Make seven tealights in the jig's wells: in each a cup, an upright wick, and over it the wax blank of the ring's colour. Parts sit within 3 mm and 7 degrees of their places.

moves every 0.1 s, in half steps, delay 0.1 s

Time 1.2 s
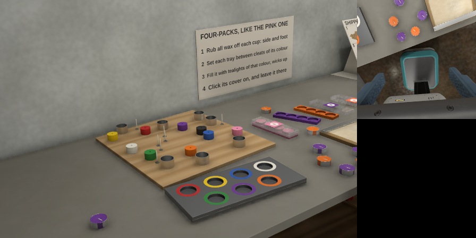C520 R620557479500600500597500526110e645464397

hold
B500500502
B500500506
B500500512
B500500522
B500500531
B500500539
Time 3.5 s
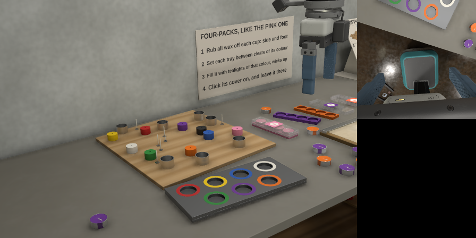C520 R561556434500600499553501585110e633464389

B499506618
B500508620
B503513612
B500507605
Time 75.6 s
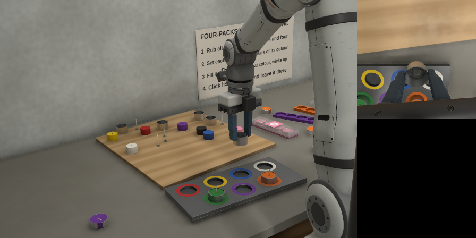C520 R533609499500600500585500553039e560504423

R488514387
R490520397
R492524413
R492528436
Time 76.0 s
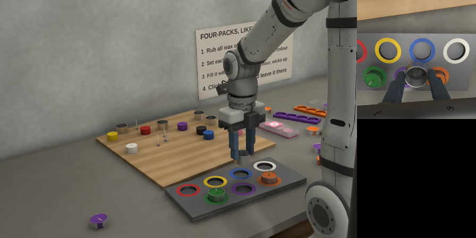C520 R531612476500600500585500553039e565501407

R495528459
R496526480
R500522494500500500500
R500518500
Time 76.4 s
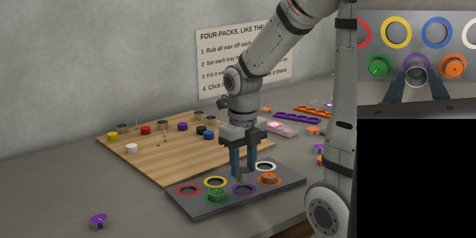C520 R530617466500600500585500553039e567501403

R500512500
hold
hold
hold
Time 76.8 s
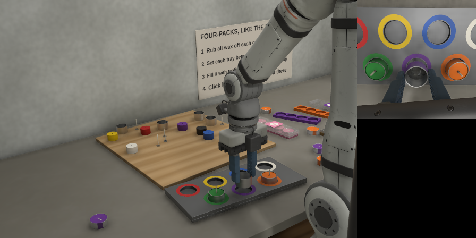C520 R531620466500600500585500553039e566501405

R501506502
R501512502
R500516500
R500516500
R500516500
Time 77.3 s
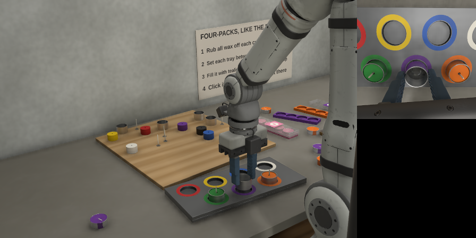C520 R531622466500600500585500553039e565501406

R500514500
R500510500
R500506500
hold
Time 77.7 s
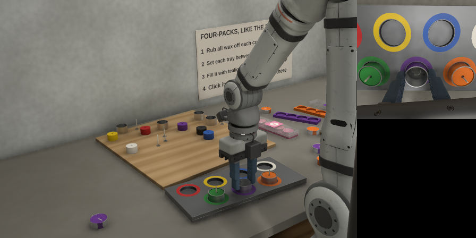C520 R531625466500600500585500553039e563501409

hold
R500500500500500500509
hold
hold
hold
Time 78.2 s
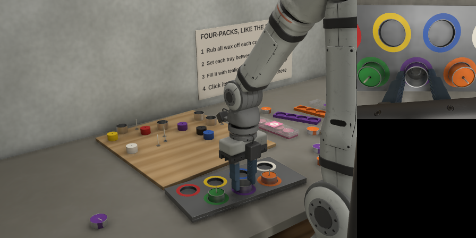C520 R531625466500600500585500553043e563502409

hold
hold
R500494500
R500486500
R500476500
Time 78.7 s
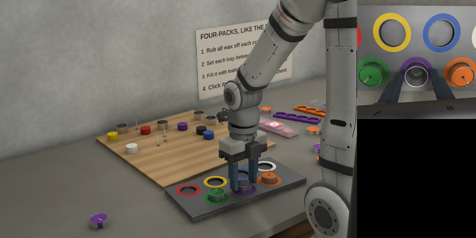C520 R531625466500600500585500553048e563502409

R500468500
R496464506
R491462514500502500500
R476466533
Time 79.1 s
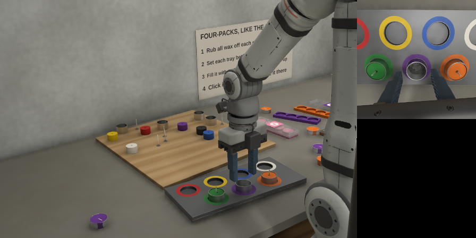C520 R530617467500600500585500553048e566501404

R465472548500504500500
R453484566500504500500
R444492576500506500500
R438496584500506500500
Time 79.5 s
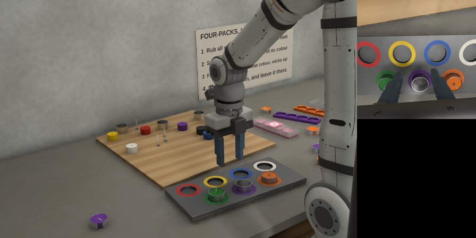C520 R522613477500600500586500550048e562502410

R437498587500506500500
R437500587500504500500
R436502585500504500500
R436500585501506502500
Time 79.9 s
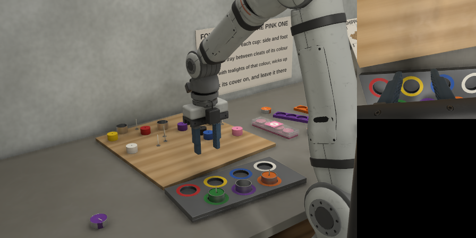C520 R509613495501600499588500547048e552505427

R438500584501506502500
R439500586503506501500
R437500587502506499500
R437500587500506500500
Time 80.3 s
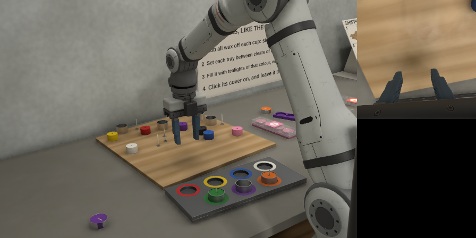C520 R494612515500600499590500543048e540515445

R439500586501506502500
R440504583501506502500
R440506579
R448512570500504500500
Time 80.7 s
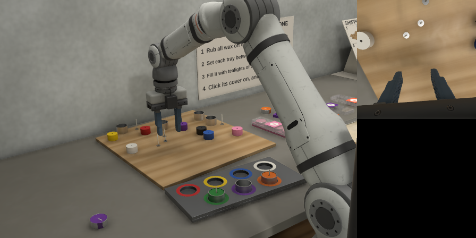C520 R483613530500600499592500540048e532523456

R460512556
R473512536503504501500
R485512521
R495510508
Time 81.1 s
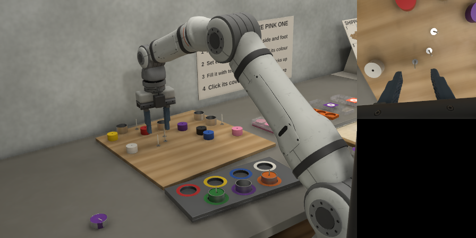C520 R475615540500600499593500537048e525535466

R499506503
R500502500
hold
hold
hold
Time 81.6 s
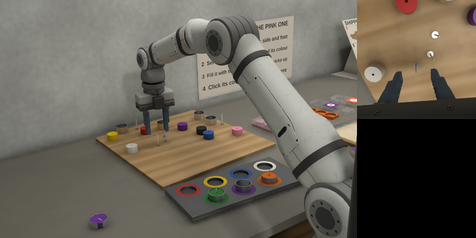C520 R474617541500600500593500537048e525536467

R499506498500500500465
R499512498
R500516500
R500516500
R500514500
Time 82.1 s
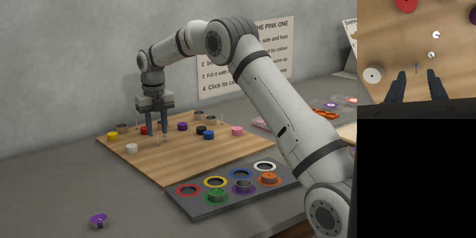C520 R474619541500600500593500537031e524537467

R500510500
hold
hold
hold
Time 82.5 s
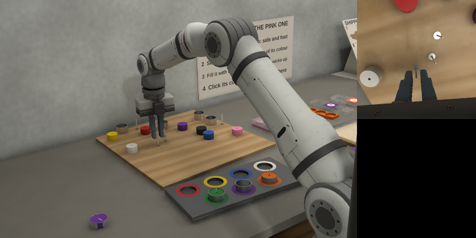C520 R474621541500600500593500537013e524537467

R501498497500500500497
hold
hold
R500500500500500500497
hold
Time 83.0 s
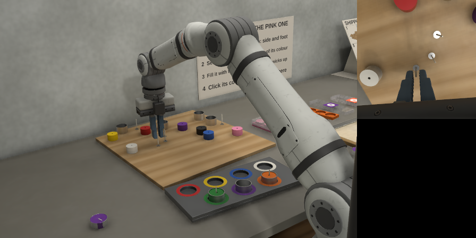C520 R474621541500600500593500537010e524537467

R500500500500500500497
hold
hold
R500496500
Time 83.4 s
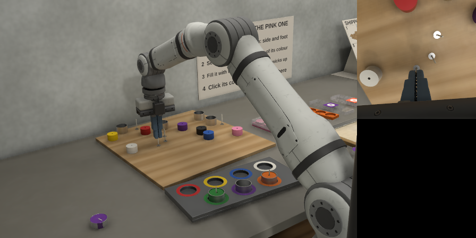C520 R474621541500600500593500537001e524537467

R500490500
R500480500500500500507
R500470500
R501462497
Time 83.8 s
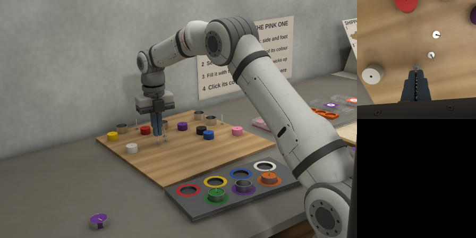C520 R474618541500600500593500537002e524537467

R504458494500498500507
R511456485
R523458470
R536464449500498500500
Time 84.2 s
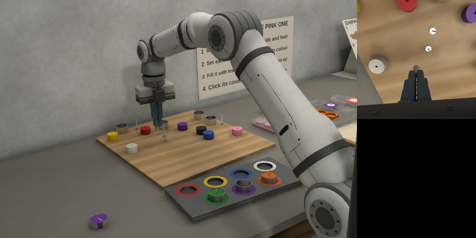C520 R476610539500600500592500538002e526533464

R550472431499496498500
R560482421497494499500
R564490415498494501500
R565496413500494500500
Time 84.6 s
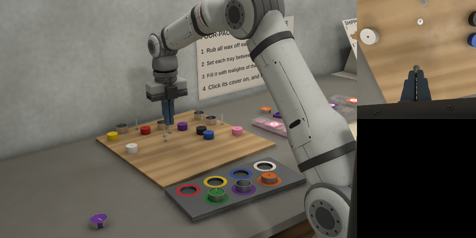C520 R486605525500600499591500541002e534521453

R566498410500494500500
R566500410499494498500
R567500412497494499500
R564498411497494499500
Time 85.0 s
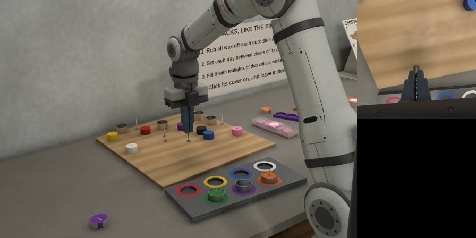C520 R500605506500600500589500545002e545510437

R565498413500494500500
R565500413500494500500
R566504410499494498500
R565510413499494498500
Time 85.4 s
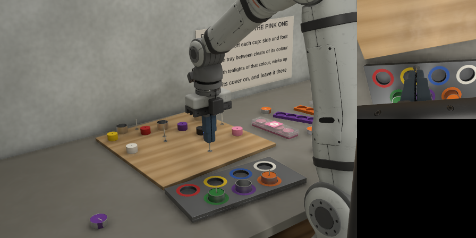C520 R514605488499600500587501549002e556504421

R563516413499494498500
R558520422498496501500
R547524434498496501500
R534524455
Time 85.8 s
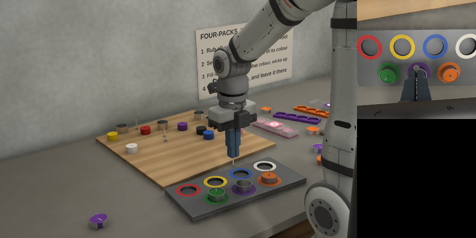C520 R527609471499600500586501552002e565501405

R521522472499498498500
R511518485
R504512494
R500506500
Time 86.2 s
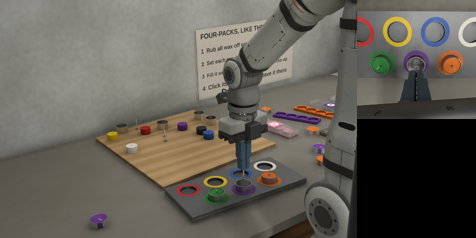C520 R531613466500600499585500553002e568501400

hold
R500500500
hold
hold
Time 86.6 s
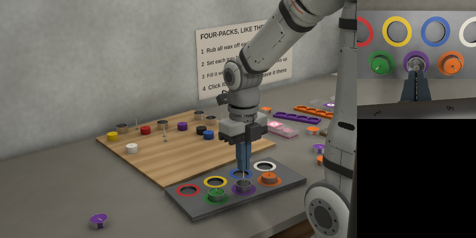C520 R531614466500600499585500553002e568501401

R500506500
R500512500
R500518500
R501518497
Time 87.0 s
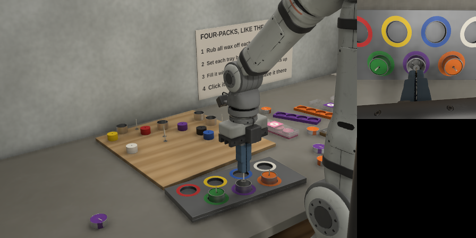C520 R531616466500600499585500553002e567501402

R501518497
R499518498
R498518501
R500516500
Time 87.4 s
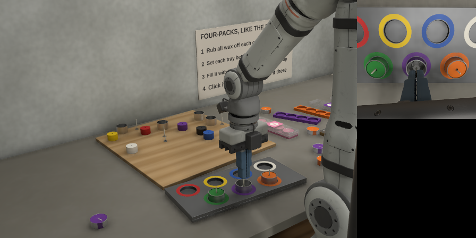C520 R531619465500600499585500553002e566501404

R502510499
R500506500
hold
R500502500
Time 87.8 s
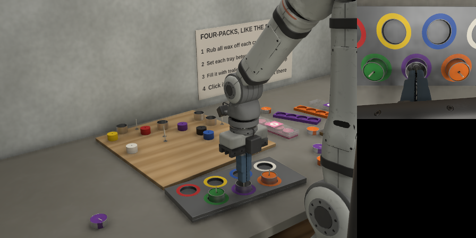C520 R531622465500600499585500553002e565501406

hold
hold
R500498500500500500514
hold
hold
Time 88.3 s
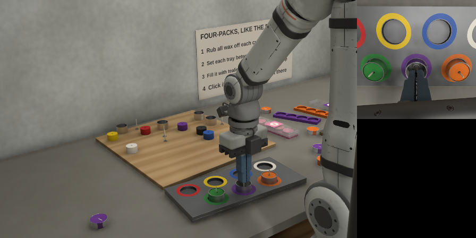C520 R531621465500600499585500553011e565501406

hold
hold
hold
R500494500500500500531
R500488500
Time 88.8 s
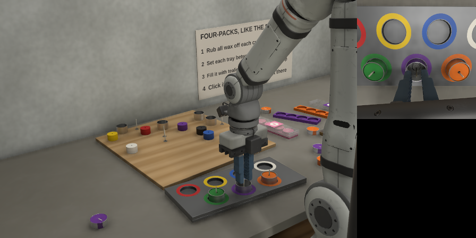C520 R531621465500600499585500553020e565501406

R500480500
R499474503
R497470508
R495470519
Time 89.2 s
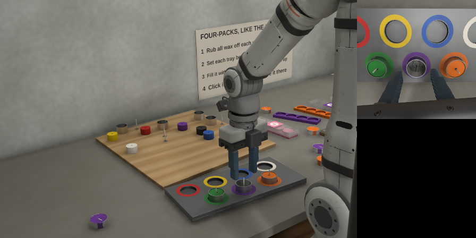C520 R531617466500600500585500553047e566501403

R487478539501500502500
R479486562
R472494584503500501500
R467498598
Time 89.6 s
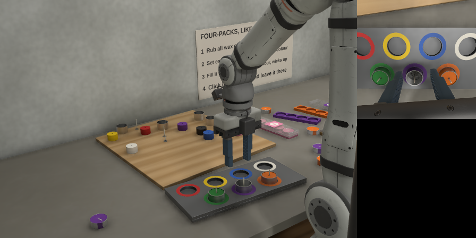C520 R527613475499600500585501553047e565501407

R464500606503500501500
R463500609503500501500
R463500609503500503500
R463500609505500502500
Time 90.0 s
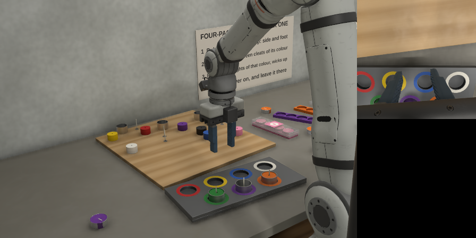C520 R520612497499600501585500553047e556504424

R463500609
R463500609505498502500
R464500611
R463500609503500503500
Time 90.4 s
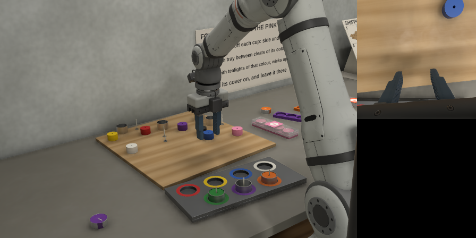C520 R512612520497600504585501553047e549510441

R463500609
R463500609505500502500
R464500611
R463500609
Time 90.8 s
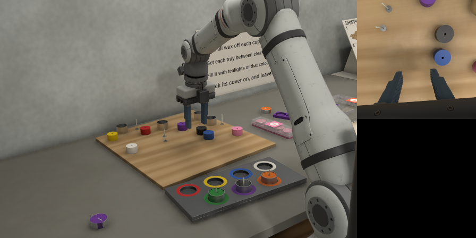C520 R503612545496600506585501553047e541524462

R465504608503500503500
R465506604505500502500
R470508589
R474510570503500501500
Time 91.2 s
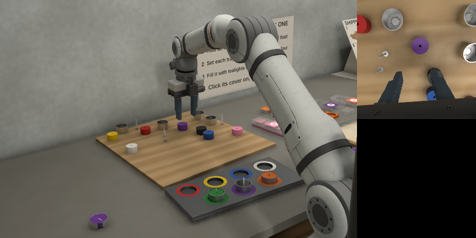C520 R496613564495600507584501553047e537538474

R484512547
R491510527503500501500
R496508512
R498504505
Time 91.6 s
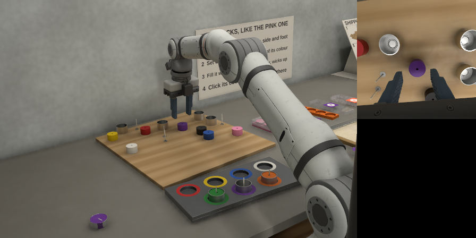C520 R493616573494600508584501554047e533551483

hold
hold
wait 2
R502508499500500500495
R501516497
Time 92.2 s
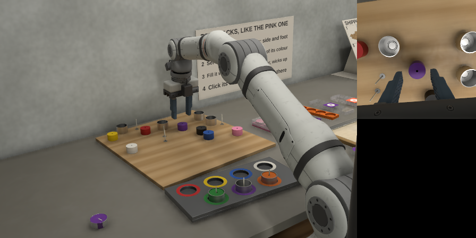C520 R493616573494600508584500554047e533552483

R502522499
R500522500
R500522500
R500520500
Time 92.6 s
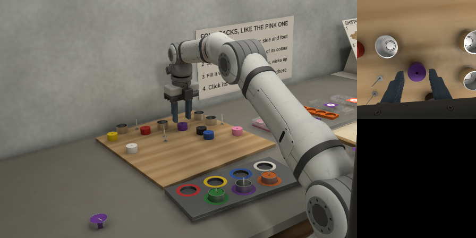C520 R493620573494600508584500554042e533552484

R499514498
R500510500
hold
hold
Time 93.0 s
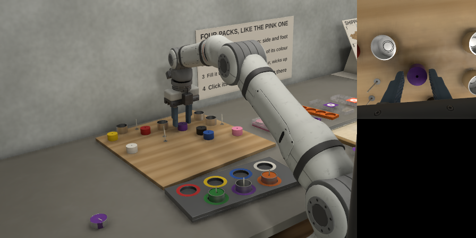C520 R493623573494600508584500554042e533553484

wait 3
R500500500501500502497
hold
hold
R499500498500500500497
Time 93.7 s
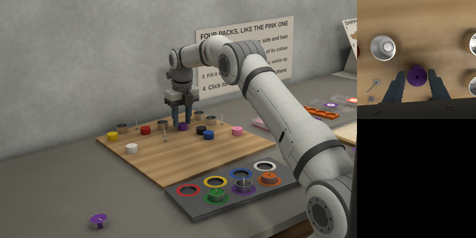C520 R493624573494599508584501553039e533553484

hold
R502498499500500500497
hold
R500500500500500500497
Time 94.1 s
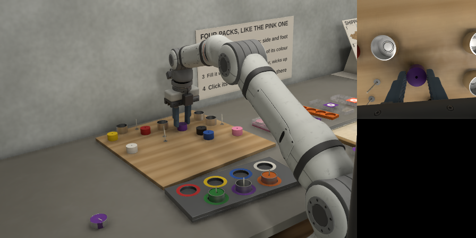C520 R493624573494599508584501554034e533552484

hold
R500500500
R502496499
R500490500
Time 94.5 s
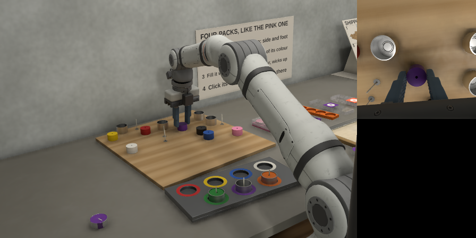C520 R493624573494599508584501554034e533553484

R500480500
R500470500
R501462497
R503458492
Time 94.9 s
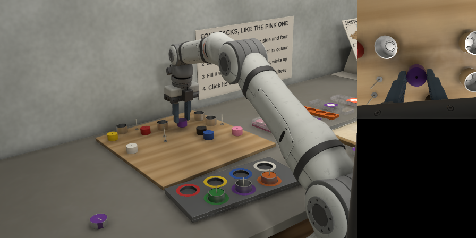C520 R493619573494599508584501554034e533552483

R507456478
R513458461
R520462436
R529472414
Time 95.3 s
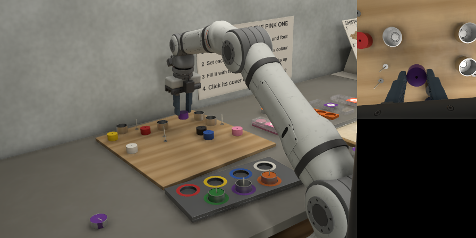C520 R496610565494599508584501554034e536540476

R534482399
R537492391
R538498389
R538500387
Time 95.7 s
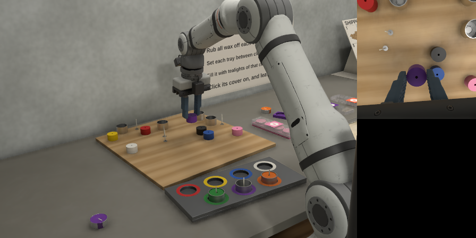C520 R502608546493599509585501553034e541525463

R538500387
R538500387
R538500387
R538500387
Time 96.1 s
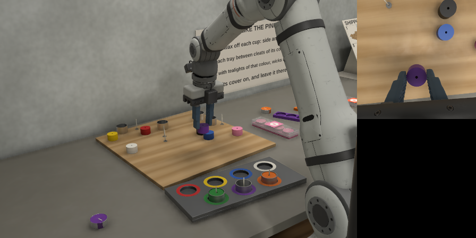C520 R510608523493599509585501553034e548512444

R538500389
R538498389
R538500389
R538500387
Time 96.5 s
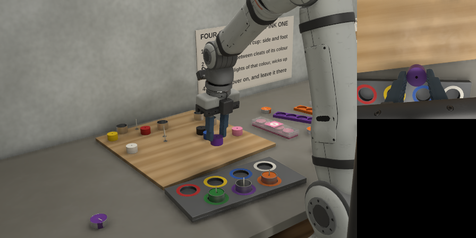C520 R518608500493599509585501553034e556504425

R536502389
R535506392
R533510402
R528514416
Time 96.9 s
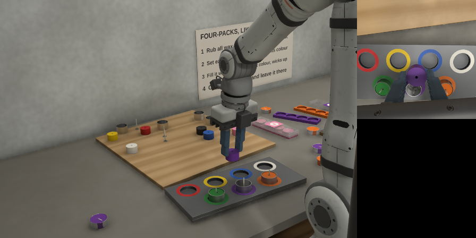C520 R526610477494599509585501553034e565501406

R520514441
R512514463
R506512483
R502510493
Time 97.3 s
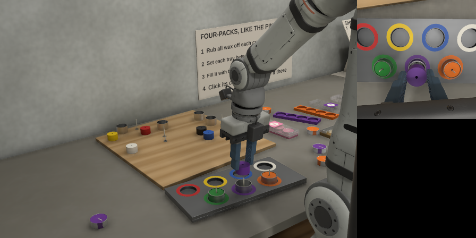C520 R530613466494599509585501553034e571502395

hold
hold
hold
R501506502
R501514502
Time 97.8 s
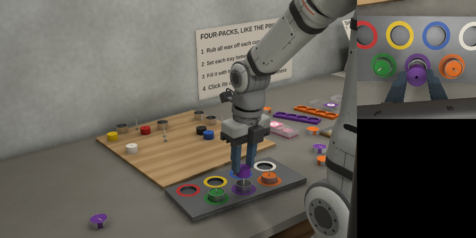C520 R530614466494599508585501553034e571502395

R500518500
R500518500
R502520499
R502520499
